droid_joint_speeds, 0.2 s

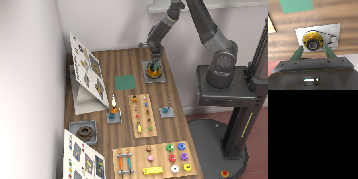R joints 15 44 109 0 27 157, 416 -159 86, 0 0 -100, 15 -99 0, 72. Torso joints 528. Camera 466 1254 1341, 4 -69 -72, -100 -5 0

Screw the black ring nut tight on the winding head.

[0.00, -0.47, -0.04, 0.00, 0.51, 0.01, 0.35, -0.001]
